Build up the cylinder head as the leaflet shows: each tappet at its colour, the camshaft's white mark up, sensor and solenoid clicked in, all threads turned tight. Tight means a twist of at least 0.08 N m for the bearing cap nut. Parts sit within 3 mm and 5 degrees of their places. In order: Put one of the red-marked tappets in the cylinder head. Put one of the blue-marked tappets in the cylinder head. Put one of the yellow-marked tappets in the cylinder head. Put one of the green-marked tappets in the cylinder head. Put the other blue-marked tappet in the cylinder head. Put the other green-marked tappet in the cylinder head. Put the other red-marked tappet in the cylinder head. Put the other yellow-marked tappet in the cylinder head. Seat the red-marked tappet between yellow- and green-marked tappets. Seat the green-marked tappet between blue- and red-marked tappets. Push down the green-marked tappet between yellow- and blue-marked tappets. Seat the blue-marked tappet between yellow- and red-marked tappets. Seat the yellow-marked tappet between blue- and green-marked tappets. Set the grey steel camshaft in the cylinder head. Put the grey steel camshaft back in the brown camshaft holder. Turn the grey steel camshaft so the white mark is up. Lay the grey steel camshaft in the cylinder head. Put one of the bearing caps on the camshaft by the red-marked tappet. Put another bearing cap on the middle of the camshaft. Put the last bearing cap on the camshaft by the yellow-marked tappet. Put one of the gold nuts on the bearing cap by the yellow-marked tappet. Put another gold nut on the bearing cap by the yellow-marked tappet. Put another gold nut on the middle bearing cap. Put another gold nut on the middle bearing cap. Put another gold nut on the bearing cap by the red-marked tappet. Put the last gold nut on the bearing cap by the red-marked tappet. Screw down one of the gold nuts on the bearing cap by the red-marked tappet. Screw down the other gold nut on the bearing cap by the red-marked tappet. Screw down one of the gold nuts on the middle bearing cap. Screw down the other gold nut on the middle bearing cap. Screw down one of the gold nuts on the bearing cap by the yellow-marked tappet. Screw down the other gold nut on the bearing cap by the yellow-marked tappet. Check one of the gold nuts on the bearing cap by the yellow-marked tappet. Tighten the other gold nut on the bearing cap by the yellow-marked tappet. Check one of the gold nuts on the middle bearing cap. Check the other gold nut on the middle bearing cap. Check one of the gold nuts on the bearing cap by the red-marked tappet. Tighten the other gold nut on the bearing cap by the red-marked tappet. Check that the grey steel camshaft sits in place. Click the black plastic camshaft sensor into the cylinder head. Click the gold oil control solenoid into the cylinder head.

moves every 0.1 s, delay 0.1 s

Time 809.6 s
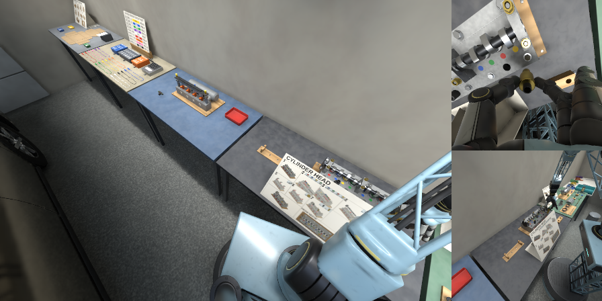C555 R689688294500600500531500405024t500475675i530605672m500523678r470605672e617528292

R501501520
R501506511
R500506504
R500502501
hold
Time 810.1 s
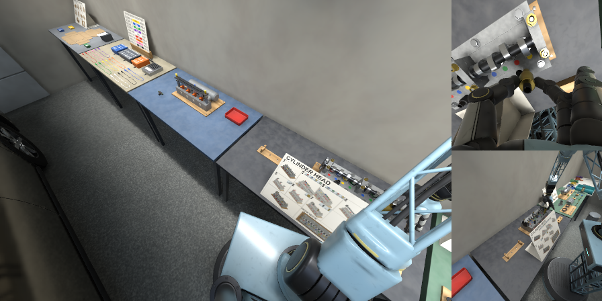C555 R689690302500600500531500405024t500475675i530605672m500523678r470605672e616530297

hold
hold
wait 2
R496500504499500501500
R493501508497500501500
R491501511496500501500
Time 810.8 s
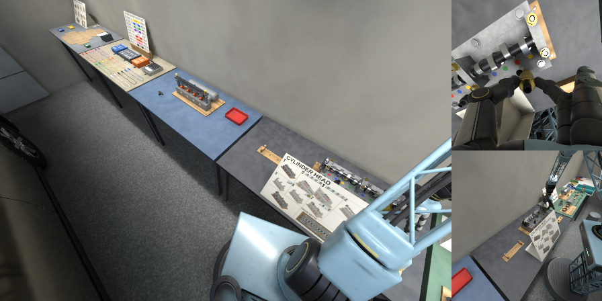C555 R688690303499600500531500405024t500475675i530605672m500523678r470605672e616530298

R492502510
R495502505498500500500
R498503501499500500500
R500503501
R500504500
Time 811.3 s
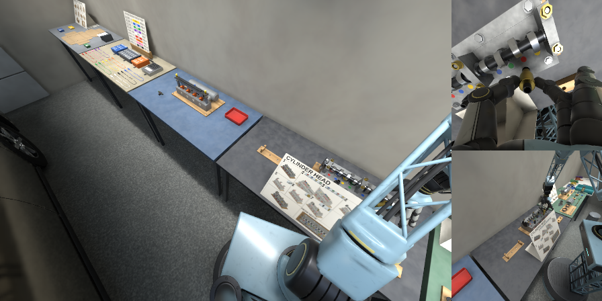C555 R685691306499600495532496405024t500475675i530605672m500523678r470605672e613532303

R500504500
R500504500
R500504500
R500504499
R500502500
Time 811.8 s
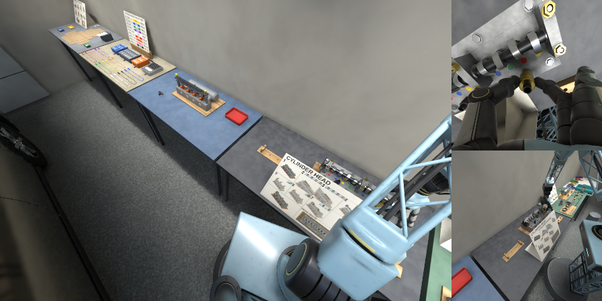C555 R685694307499600495531496405024t500475675i530605672m500523678r470605672e614533304

hold
hold
hold
R500503500
R500507500
R500510500
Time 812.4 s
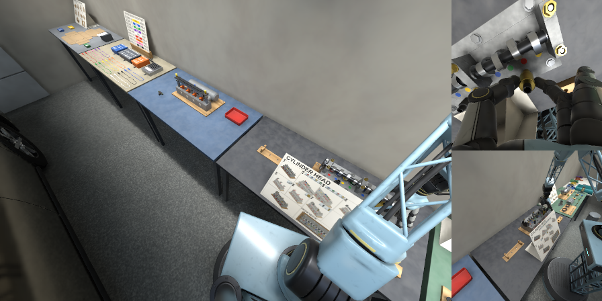C555 R685695307499600495531496405024t500475675i530605672m500523678r470605672e615534304

R500510500
R500508500
R500506500
R500506500
R500506500
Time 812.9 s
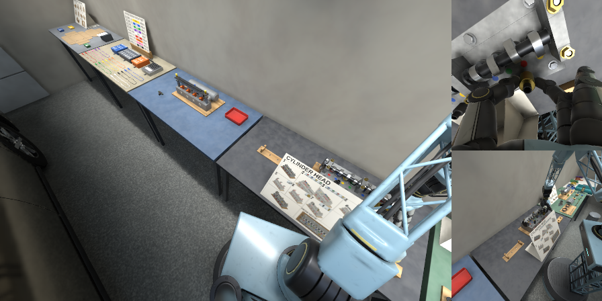C555 R685700307499600495531496405024t500476675i530605672m500523678r470605672e618537306

R500505500
R500507500
R500508500
R500509500
hold
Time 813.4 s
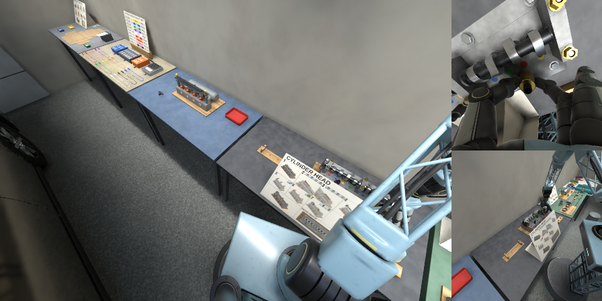C555 R685701307499600495531496405024t500476674i530605672m500523678r470605672e619537306

hold
R501505500
R501501500
R501499500
R501497500
R501496500
hold
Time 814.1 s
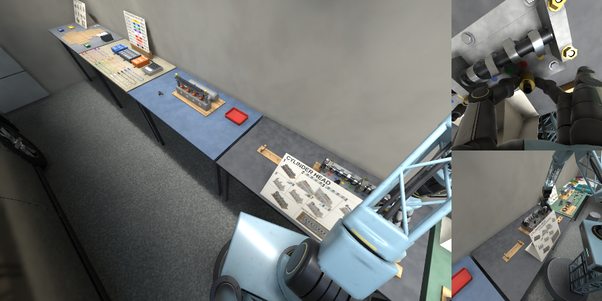C555 R685700306499600495532496405024t500475675i530605672m500523678r470605672e618537306

R501495501
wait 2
R501497500
R501499500t500521492m500466484
Rt500507498i500501500m500488496r500501500
R501499501t500499500m500500501
Rm500501500
Rt500499500i500499500r500499500
Ri500500501m500500499r500500501
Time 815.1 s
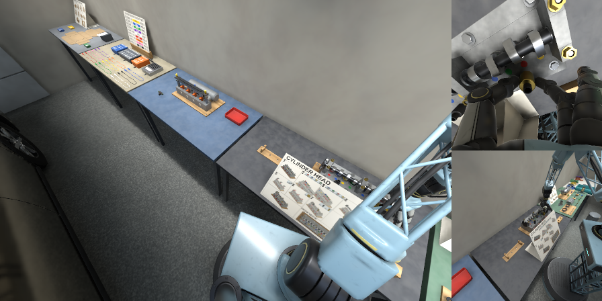C555 R685700307499600495531496405029t500474675i530605672m500526679r470605672e618537306

Rt500497500i500502499m500502499r500502499
Rt500492500i500508495m500507499r500508495
Rt500491500i500513491m500507499r500513491
Rt500494500i500512491m500505500r500512491
Rt500498500i500510492m500501500r500510492
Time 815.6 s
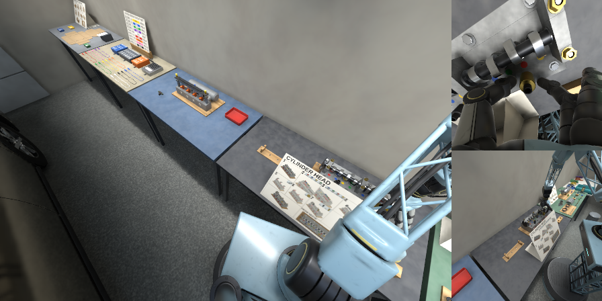C555 R685700307499600495531496405043t500466675i530614666m500532678r470614666e618537306

Ri500508493r500508493
hold
hold
R500495499t500500501
R500490499t500497501i500501499m500503501r500501499
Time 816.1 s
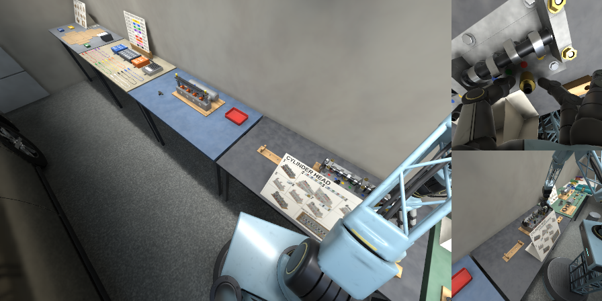C555 R685700307499600495531496405044t500465675i530624658m500533678r470624658e618537306

R499482500t500494500m500506500
R500476500t500493500m500507500
R500470500
R500465500m500503500
R500461500t500498500
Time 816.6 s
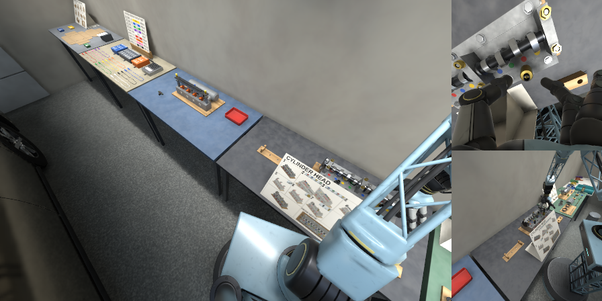C555 R685688306499600496531496405057t500459676i530625657m500540678r470625657e612531303

R500461501
R500466500
R500474500
R500482499
R500489500
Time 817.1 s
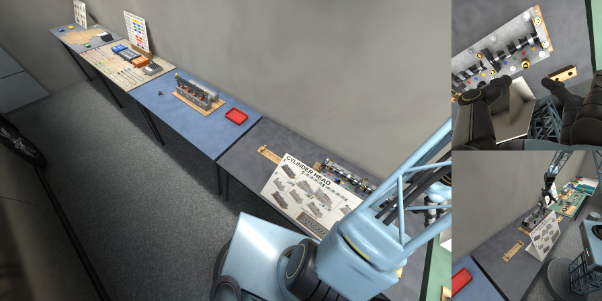C555 R685670306499600496531496405059t500458676i530625657m500540678r470625657e602522297

R500495500
hold
hold
hold
hold
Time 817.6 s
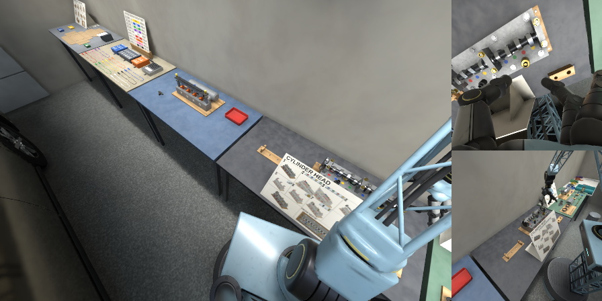C555 R685668306499600495531496405059t500458676i530625657m500540678r470625657e601521296

hold
hold
hold
hold
hold
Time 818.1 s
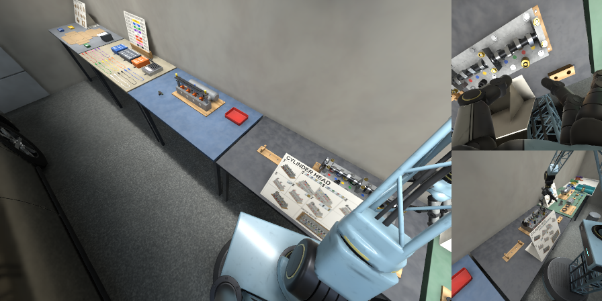C555 R685668306499600495531496405059t500458676i530625657m500540678r470625657e601521296

done
